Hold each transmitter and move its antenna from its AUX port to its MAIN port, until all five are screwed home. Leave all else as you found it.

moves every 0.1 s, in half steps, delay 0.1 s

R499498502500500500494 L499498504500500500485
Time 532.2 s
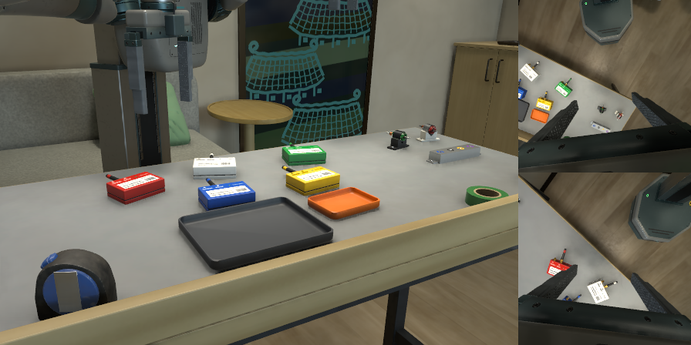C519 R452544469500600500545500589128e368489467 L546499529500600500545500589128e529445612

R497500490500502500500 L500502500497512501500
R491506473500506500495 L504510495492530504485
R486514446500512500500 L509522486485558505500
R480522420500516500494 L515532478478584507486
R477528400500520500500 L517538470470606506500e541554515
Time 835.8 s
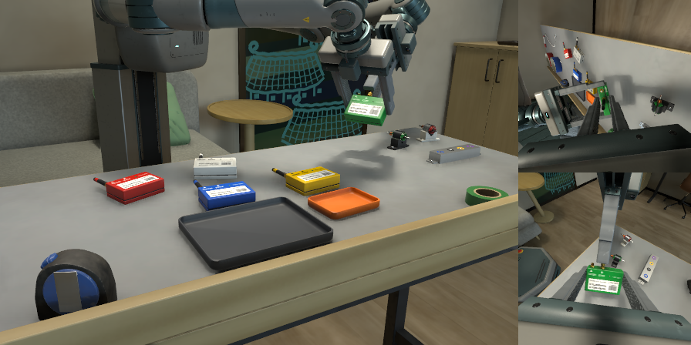C519 R556548489535575555583502445079e449496472 L557541493456564437550576542021e538506607

L496496505435596405500
L496496505435596405500e495492496
L498498506435596405500
L496498505435596404500
L498496506435596404500
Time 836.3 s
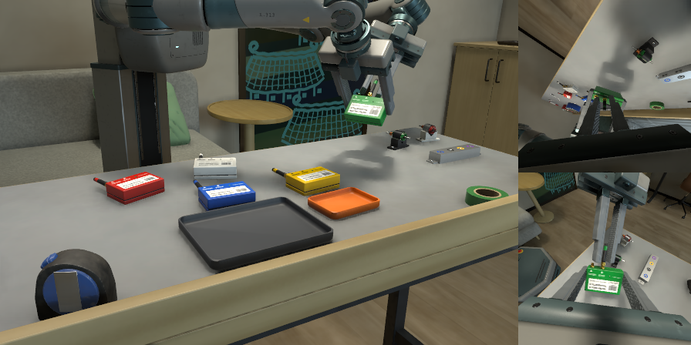C519 R556548489535575555583502445079e449497472 L557542493456564437590529467021e538506606

L496496505435596405500
L496498505435596405500
L496498505435596405500
L496498505435596405500
L496496505435596405500
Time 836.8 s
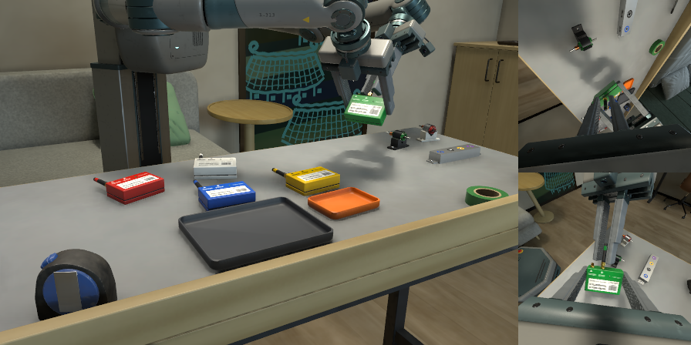C519 R556548489535575555583502445079e449497472 L557541493457564437545455423021e538506606

L496496505435596405500e492492497
L496498505436592408500
L498498506449574426500
L498496506463554446478
L498496506478532468500
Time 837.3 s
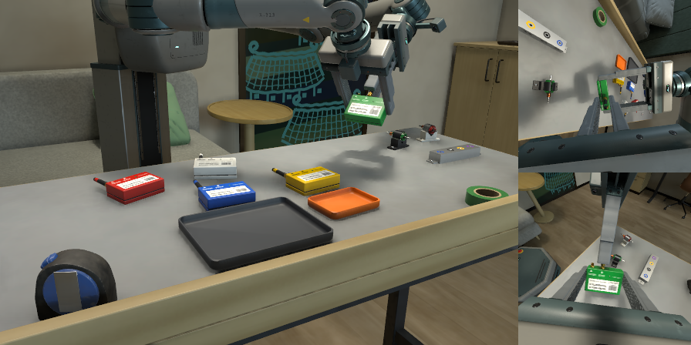C519 R556548489535575555583502445079e449497472 L557541493457564437455424453021e538506606

hold
hold
L497498508501496503500
L497498508519470528500
L497498508539442557500
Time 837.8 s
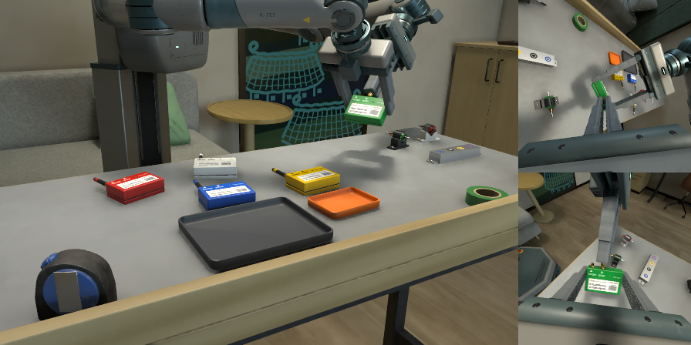C519 R556548489535576555583502445079e449497472 L557541493457564437444426463006e538506606

L498498506556418580500
L498498506562408591500
L498498506565404595500
L497498508565402595500
L497498508566402597500e496486494
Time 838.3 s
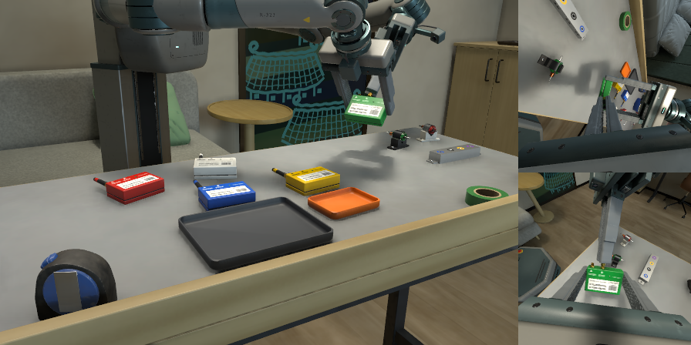C519 R556548489535576555583502445079e449497472 L557541493457564436509433426006e538507606

L497498508566402597500
L497498508566402597500
L495498507566402597500
L495500507566402597500
L497498508565402596500
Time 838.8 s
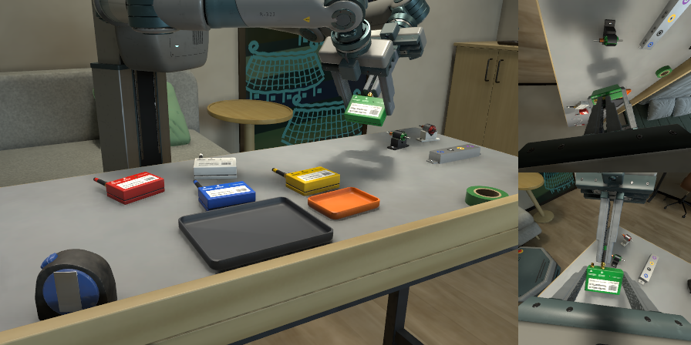C519 R556548489535576555583502445079e449496472 L557541493457564437582499443006e538506607

L497498508564402598500
L497498508564402598500
L497498508566402599500
L495498507566402597500
L495498507566402597500e496486492
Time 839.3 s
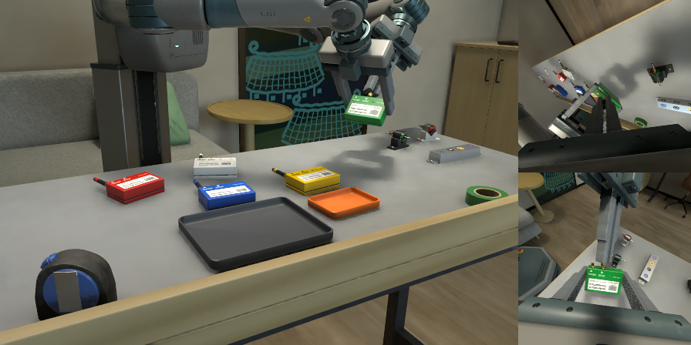C519 R556548489535576555583502445079e449496472 L557541493457564436568569524006e538506607

L495498507565402596500
L497496508564402598500
L497496508564402598500
L497496508564404598500
L497496508565404596500
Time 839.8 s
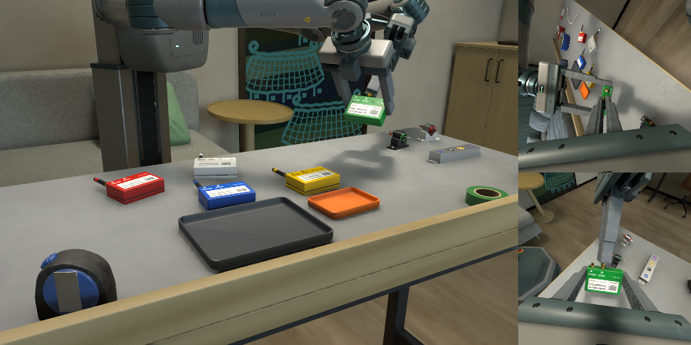C519 R556548489535576555583502445079e449496472 L557541493457564436492568573006e539506608

L497496508566402597500
L497496508566402597500
L497496508566402599500
L497498508565402596500e496492492
L497498508565402596500e500490496
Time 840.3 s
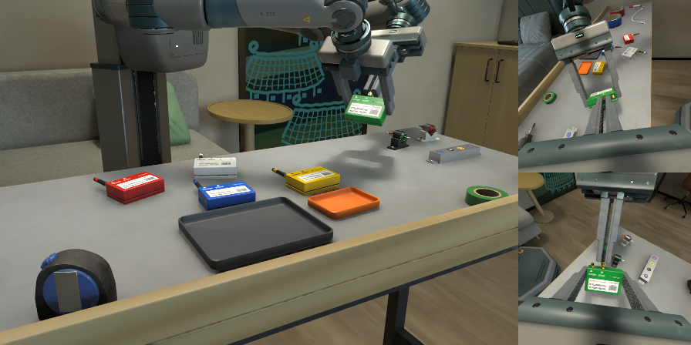C519 R556548489535576555583502445079e449496472 L557541493457564437419503558006e538506607

L497496508562406591500
L497496508545432568500
L496498505528460540500
L496498505
hold
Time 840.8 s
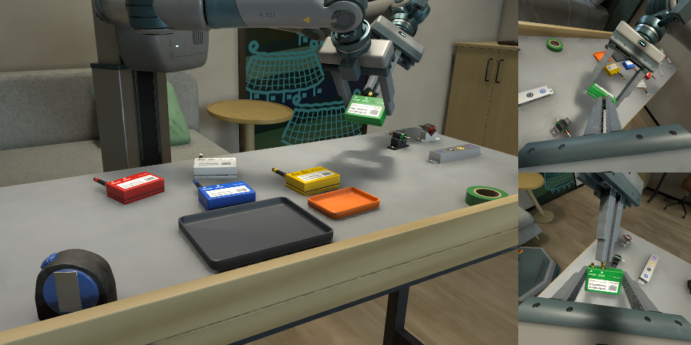C519 R556548489535576555583502445079e449496472 L558541494457564436417444501006e539505608

hold
hold
L499494508
L500490513
L498488516
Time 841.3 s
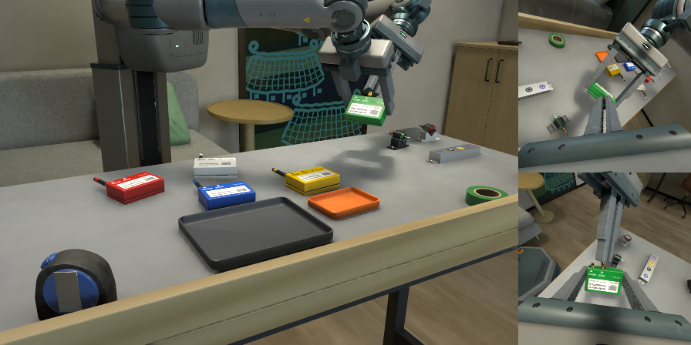C519 R556548489535576555583502445079e449496472 L558541494456564437419442497006e539504607

L491488518
L484490520
L477494521
L473496520
L474498518
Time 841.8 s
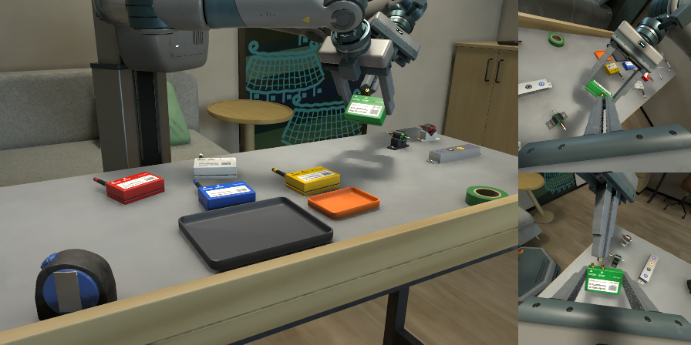C519 R556548489535575556583502445079e449496472 L556540496457564437418442497006e542507612

L479500511
L487502506
hold
hold
hold
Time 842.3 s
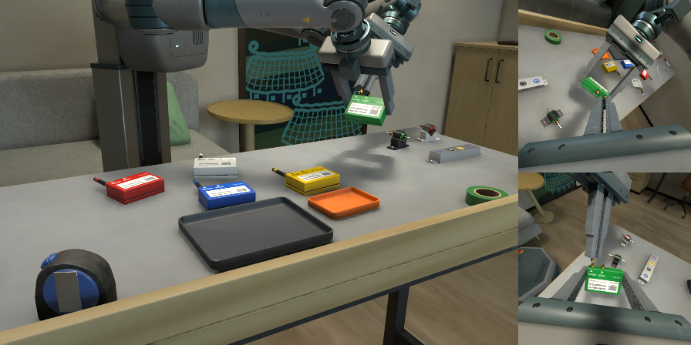C519 R556548489535575555583502445079e449496472 L553540498457564437419442497006e544511616

hold
L497496501
L496494499
hold
L496496500
L497500501
L497500501
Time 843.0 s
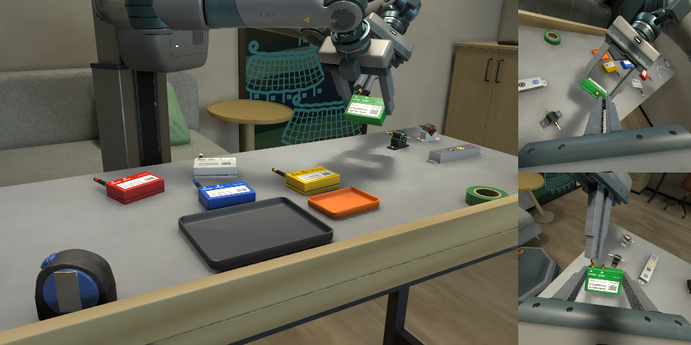C519 R556548489535575555583502445079e449496472 L553540497457564437419442497006e544510615

L496502500
L494502498
L494502500
hold
hold
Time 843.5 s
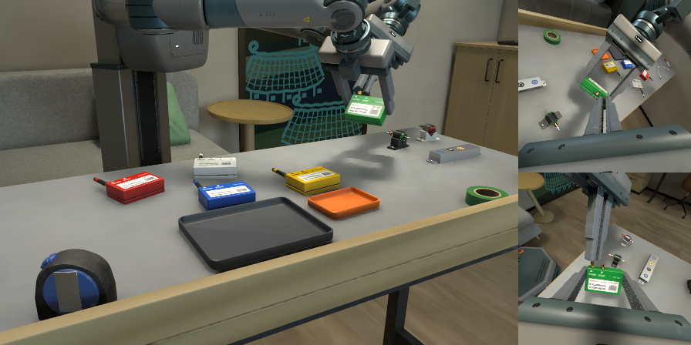C519 R556548489535576555583502445079e449496472 L552541496457564437419442497006e543511614

L497498503
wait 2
L497498503479530471500
L494500504458560440500
L494500504441584416500
L494500504436594408500e497500497
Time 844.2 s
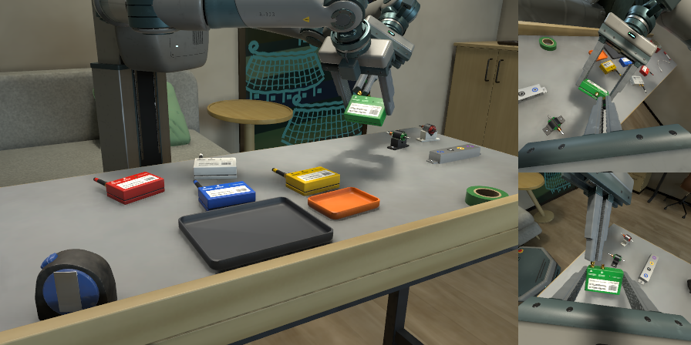C519 R556548489535576555583502445079e449496472 L552541496457564437413453511006e543511615

L496500505435598405500
L496500505434598403500
L496500505434598403500
L496500505434598403500
L496500505435598404500
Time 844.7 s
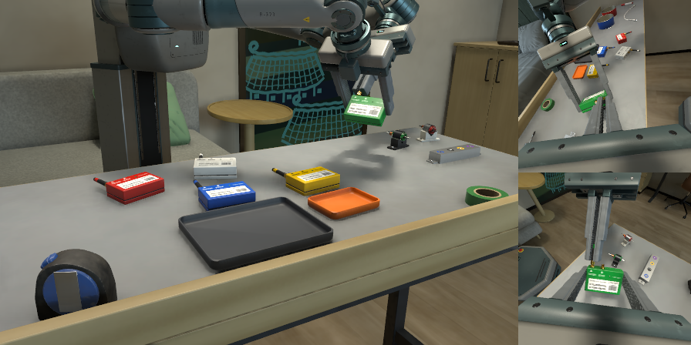C519 R556548489535576555584502445079e449496472 L552541496457564436434526570006e544512615

L496500505435600404500
L496500505435600404500
L496502505435600404500
L498502506434598403500e496498492
L499502504434598403500
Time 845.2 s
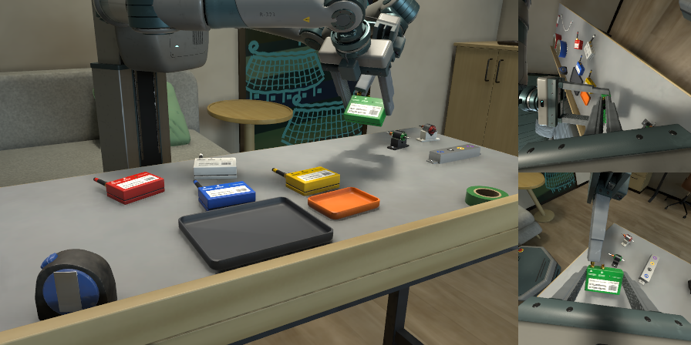C519 R556548489535576555584502445079e449496472 L552541496457564437519575563006e543513614

L499502504434598403500
L499500504436598402500
L499500504436598402500
L500500504434598401500
L500500504434598403500
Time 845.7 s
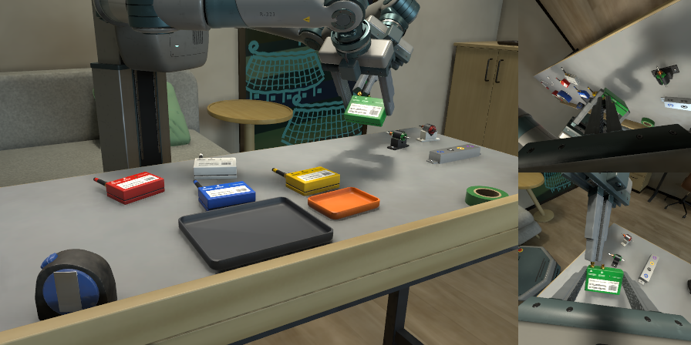C519 R556548489535576555583501445079e449496472 L552541496457564437586551493006e542513614

L500498504434598403500
L500498504434598401500e498494495
L500498504434598401500
L500498504434598401500
L500496504434598403500
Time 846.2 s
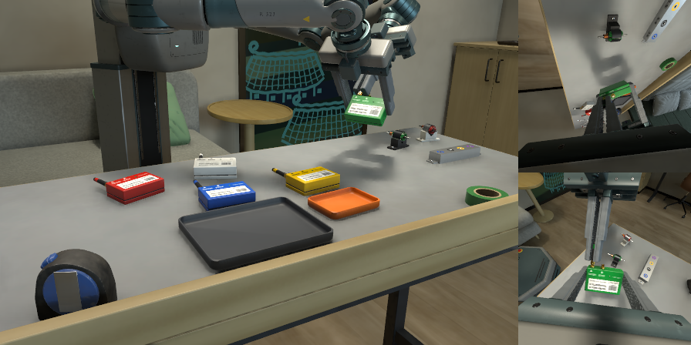C519 R556548489535576555583501445079e449496472 L553541496457564437567476430006e542513614

L500496504434598403500
L499496504434598403500
L499496504432598402500
L498496506437592406500
L498496506453568431500e500498500
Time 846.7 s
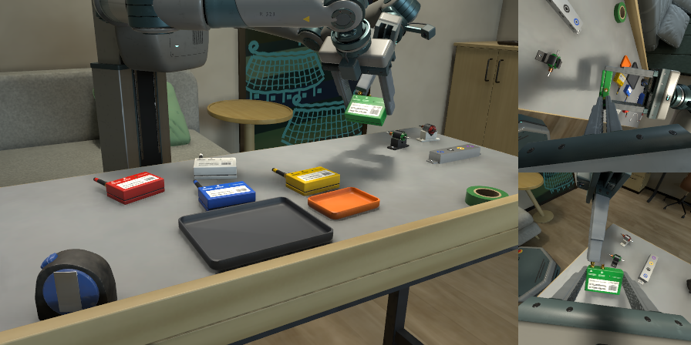C519 R556548489535576555583501444079e449496472 L553541496457564437482425436006e542514613

L499496504472540460500
hold
L499496504
hold
hold
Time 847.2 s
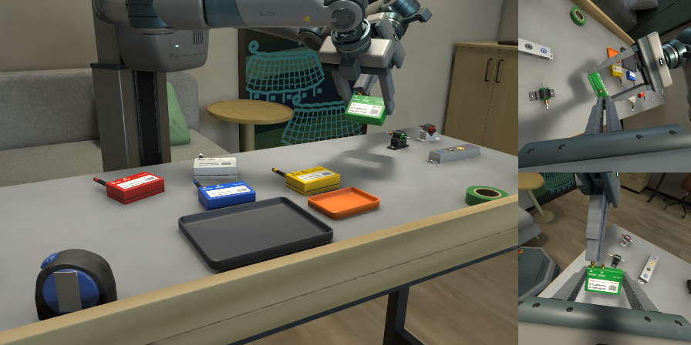C519 R556548489535576555583502445079e449496472 L552541496457564437443426463006e542513614

L499496504498500499515
hold
hold
hold
L498498506502494505500
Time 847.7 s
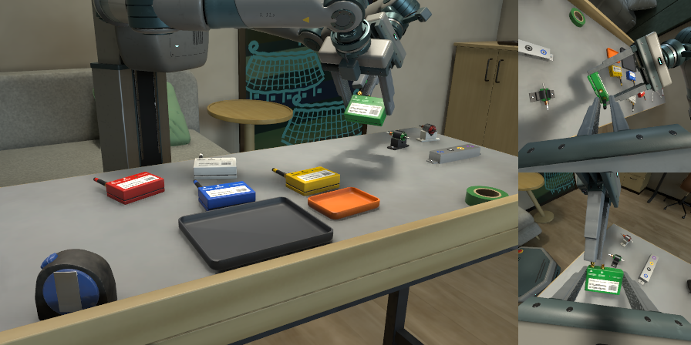C519 R556548489535575555583502445079e449496472 L553541496457564436443426464021e542514614

L498500506519470530500
L498500506538442559500
L497500503554420580500
L497498503560410591500
L497498503563406594500e498488493
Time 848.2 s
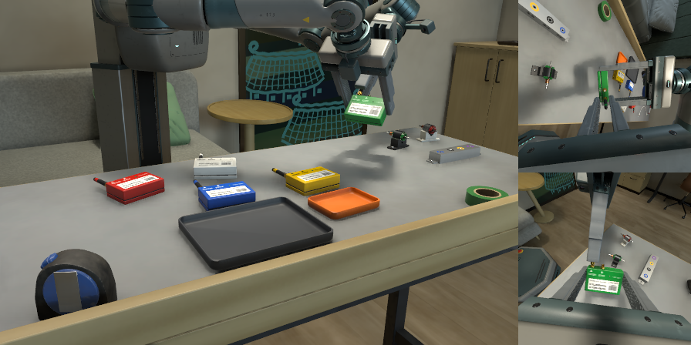C519 R556548489535575555583502445079e449496472 L553541497457564436481425437021e542514614

L498498506563406594500
L499496504563404594500
L499496504563404596500
L497496503563404596500
L499498504565404596500
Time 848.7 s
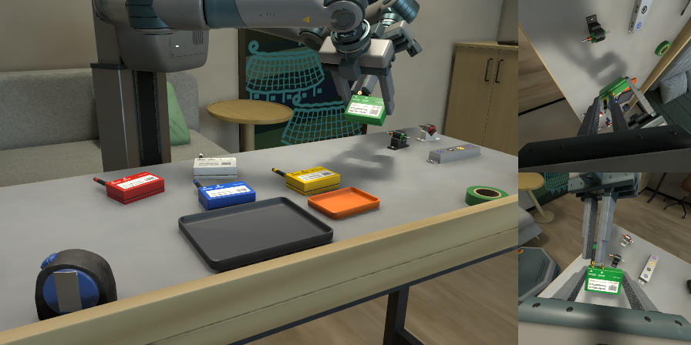C519 R556548489535575555583502445079e449496472 L553541496457564436565473429021e543514614

L499498504565404596500
L499498504565404596500
L497496503563404594500e500490496
L496498505563406594500
L498496506563404594500
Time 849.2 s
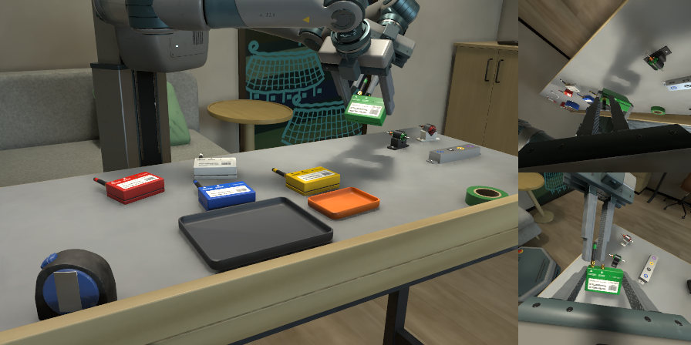C519 R556548489535575555583502445079e449496472 L552541496457564436588547489021e543514614

L498498506563404596500
L499496504563404596500
L499498504563404596500
L499498504565404596500
L499498504565404596500e496488492
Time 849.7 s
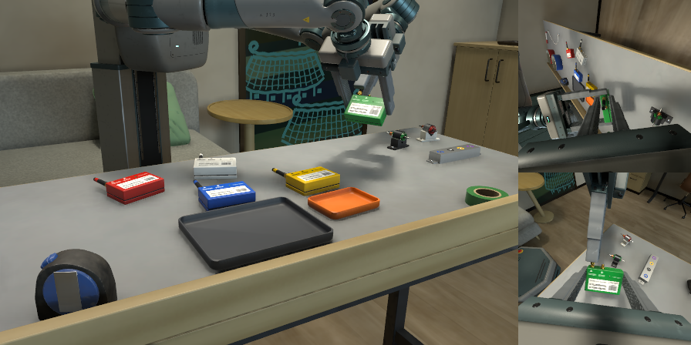C519 R556548489535575555583502445079e449496472 L553541497457564436527576559021e543513615

L499496504563404596500
L499496504563404596500
L498496506563404596500
L499498504563404596500
L499498504563404596500e500490494
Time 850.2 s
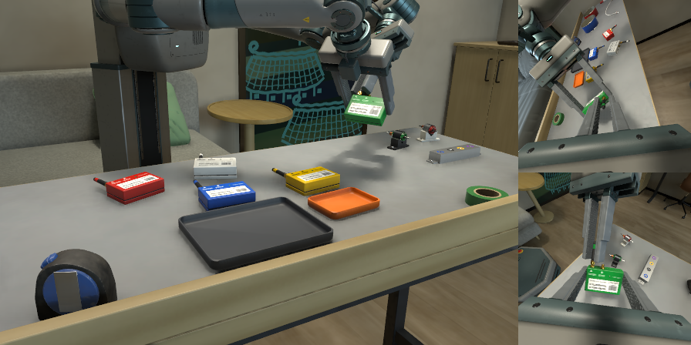C519 R556548489535575555583502445079e449496472 L553541497457564436440533573021e543513615

L497498503563404596500
L499496504563404596500
L497496503562408591500
L497496503551426574500
L497498503537446554478
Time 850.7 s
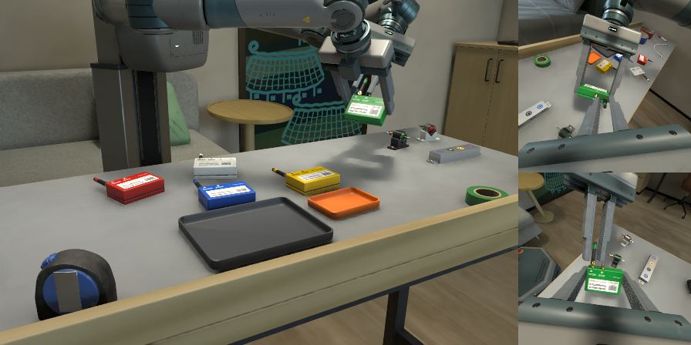C519 R556548489535575555583502445079e449496472 L553541497457564436411459519021e544512616

L499498504520468531500
hold
hold
L499498504497502497500
L499498504481528472500
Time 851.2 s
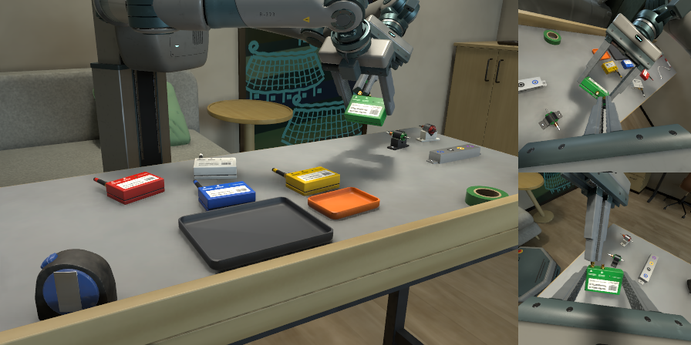C519 R556548489535576555583502445079e449496472 L552541497457564436418442497006e544511615

L499498504461558443500
L499498504446580420500
L499498504438592409500
L499498504435596405500e494498493
L499496504434598403500
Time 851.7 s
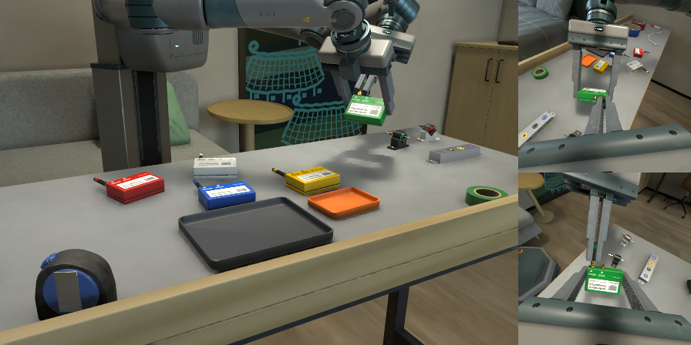C519 R556548489535576555583502445079e449496472 L552541496457564436412486546006e543512615

L499496504434598403500
L498496506434598403500
L496496505434598403500
L496498505434598401500
L496498505434598401500
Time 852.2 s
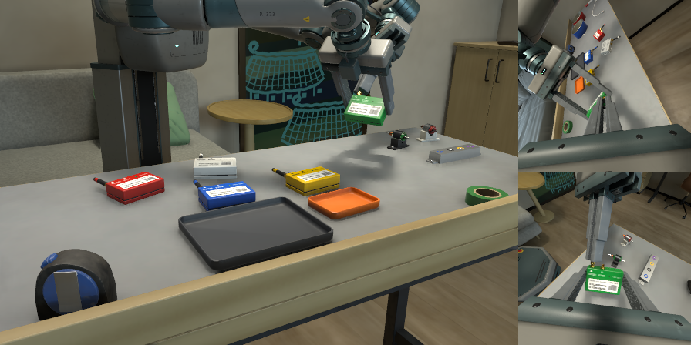C519 R556548489535576555584502445079e449496472 L553541496457564436482563575006e543513615

L498498506434598403500e498496495
L498498506435598404500
L498498506435598404500
L498498506434598401500
L498498506434598401500
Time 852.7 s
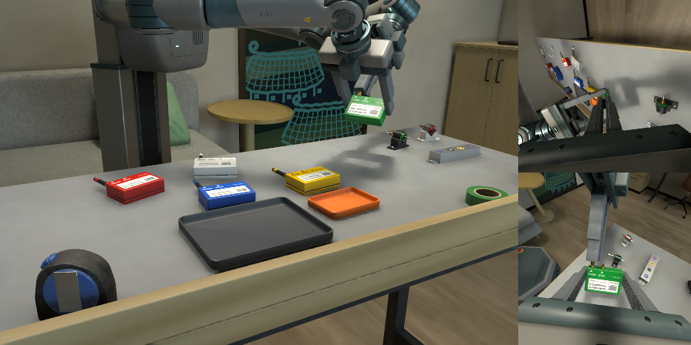C519 R556548489535576555584501445079e449496472 L553541496457564436561573532006e543513614

L498498506434598401500
L498498506435598404500
L498498506435598404500
L498498506434598403500e498496495
L498500506434598403500
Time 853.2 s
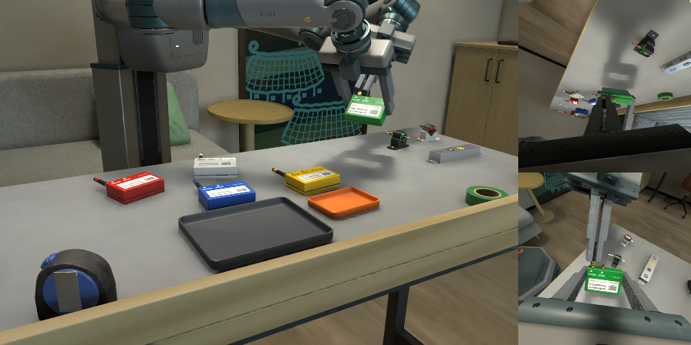C519 R556548489535576555583501445079e449496472 L552541496457564437588515456006e542513614

L500500506434598403500
L500498506434598403500
L500498506434596401500
L500498504434596401500
L500498504434596403500
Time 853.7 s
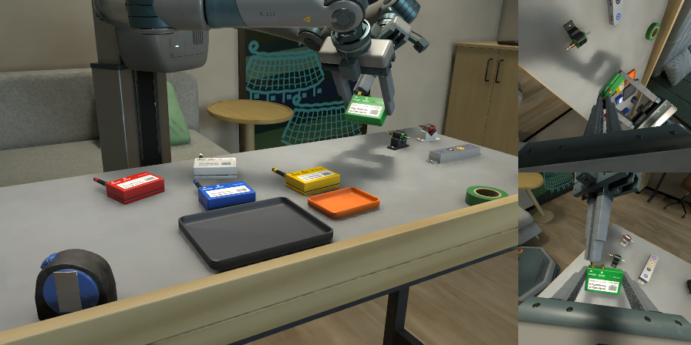C519 R556548489535576555583501445079e449496472 L552541496457564437528443423006e542514614

L500500504434598403500
L500500504437592406500e500496494
L500498504453568431500
hold
L500498504487516482500
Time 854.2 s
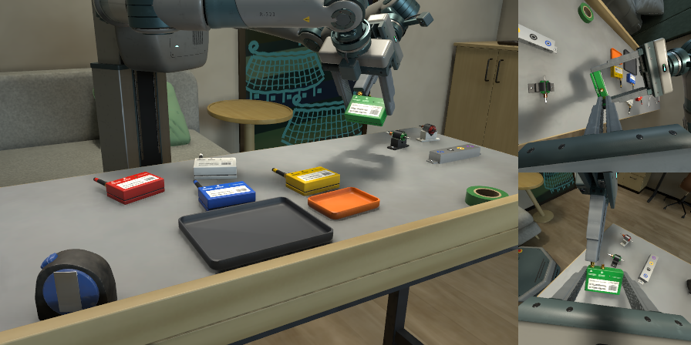C519 R557548489535576555583501445079e449496472 L552541496457564437449425459006e542514614

hold
hold
hold
L500498504500498500515
hold
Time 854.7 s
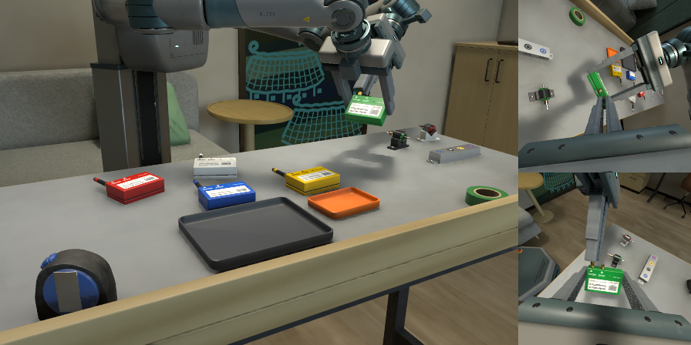C519 R557548489535576555583501445079e449496472 L552541496457564436443426464007e542514614

hold
hold
L497496503502496505500
L497498503519472528500
L497498503539442557500
L497498503554420580500
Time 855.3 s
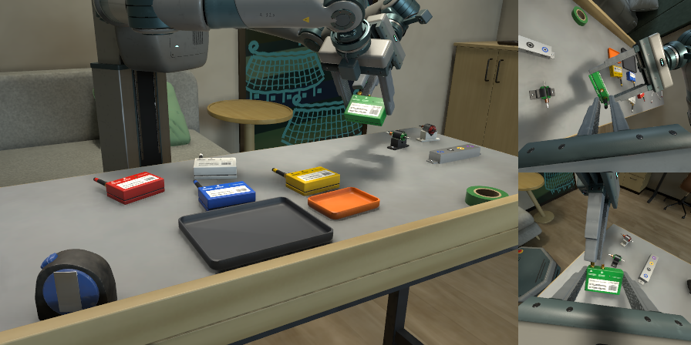C519 R556548489535575555583502445079e449496472 L553541496457564436448425459021e542514614

L496498505560410591500
L498496506561406593500
L499496504563404594500e500490496
L499496504563404594500
L499496504563404594500
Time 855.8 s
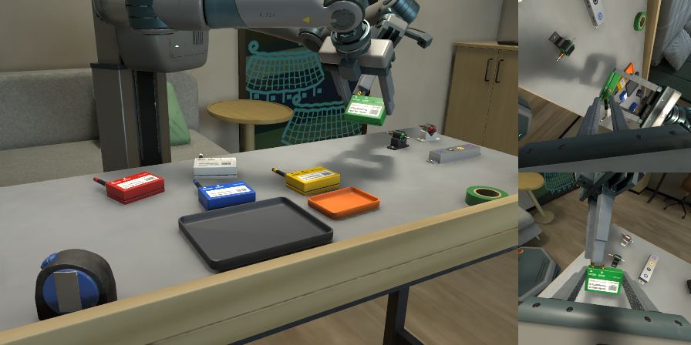C519 R556548489535575555583502445079e449496472 L553541497457564436526441423021e542515614

L499498504563404596500
L499496504563404596500
L497498503565404596500
L497498503565404596500e496488492
L497498503565404596500
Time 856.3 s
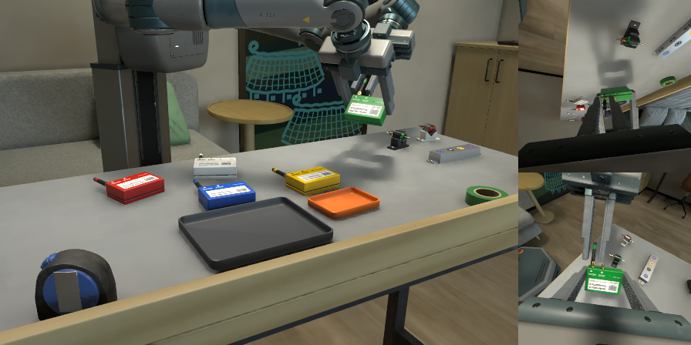C519 R556548489535575555583502445079e449496472 L553541497457564436587511453021e543514614

L499496504563404594500
L498496506563404594500
L498496506563404594500
L499498504563404596500
L499498504563404596500
